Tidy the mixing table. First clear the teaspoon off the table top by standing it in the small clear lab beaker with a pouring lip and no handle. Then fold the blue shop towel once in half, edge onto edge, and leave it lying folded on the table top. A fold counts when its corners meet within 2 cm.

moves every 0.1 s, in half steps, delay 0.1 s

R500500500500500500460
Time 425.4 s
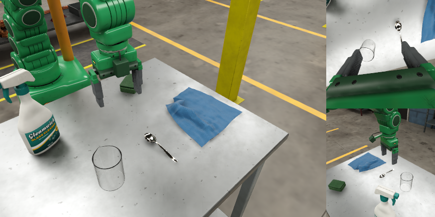C540 R475600381500600499586500552094e430510427

R510506498498498499460
R523520494498496499460
R540538487497494496460
R556554484494492495472
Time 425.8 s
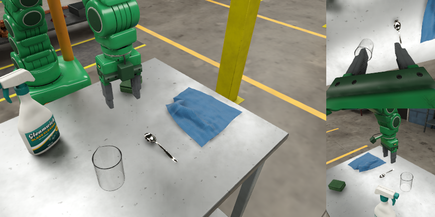C540 R480604379501600498584500554050e434513425

R567566483494490495500
R573572481494490495500
R576574478492490494500
R575574480492490494500
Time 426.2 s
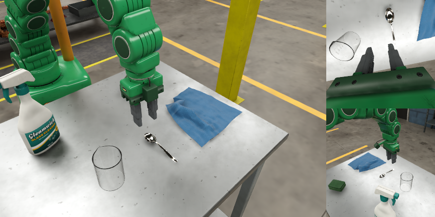C540 R495619375505600494580500560037e447524421

R571570480494490495500
R563562483494492495500
R551552488496494495500
R536536491497494496500
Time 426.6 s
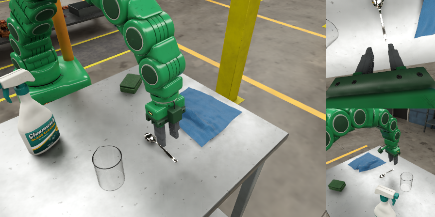C540 R509632371508599491576500565037e458536417

R522520493
hold
R500502500498500499500
hold
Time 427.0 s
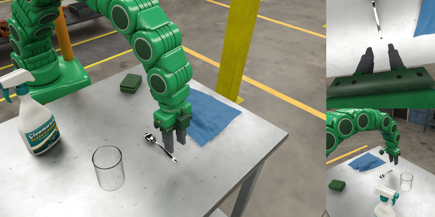C540 R512635370509599490575500566037e459538416

R500500500
R502514501
R502538501
R501558503
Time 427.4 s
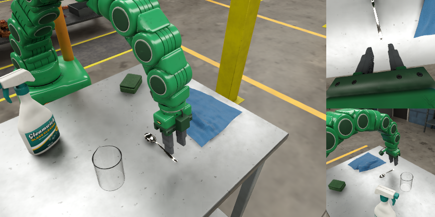C540 R512639370509599489575500566037e460540416

R503566504
R504554502
R501538503
R499520502
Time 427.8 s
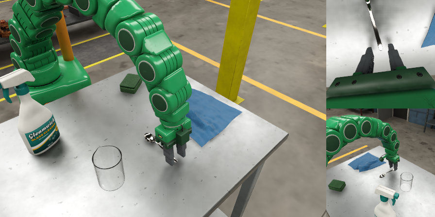C540 R513651371509599490575500566037e463547414

hold
hold
R500500500500500500464
hold
hold
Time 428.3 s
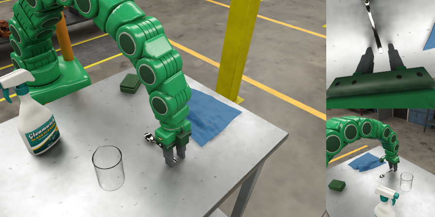C540 R513651371509599490575500566026e463547414

hold
hold
hold
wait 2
R499476497496500495500
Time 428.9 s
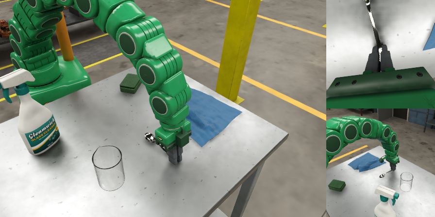C540 R513651371509599490575500566009e463547414

R498448495490502493500
R494422490486504488500
R485410486479504485500
R471408478473504482500
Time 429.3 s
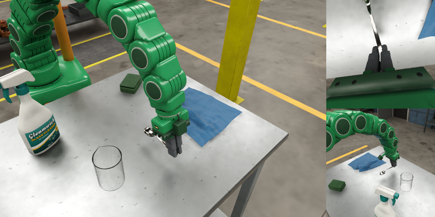C540 R511636369518596478576501565009e456536421

R462416474471506478500
R456416468467506476500
R450416466464506475500
R446410465463508472500
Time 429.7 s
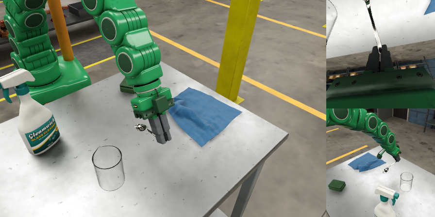C540 R502617363533583455579502561009e442523434

R442408464461508471500
R440406463459508470500
R437404461457508469500
R433424459458508472500
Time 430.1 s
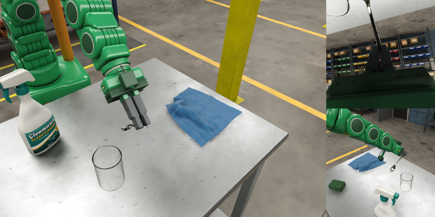C540 R488597355546557431583502556009e429518446

R429450455460508473500
R432480458465506475500
R447500468475506483500
R466508478486504488500
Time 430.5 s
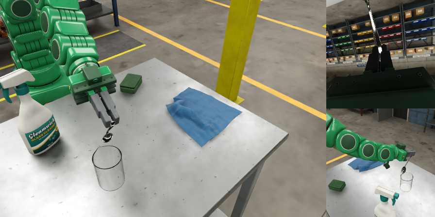C540 R474590347550529418585500552009e425523447

hold
hold
hold
hold
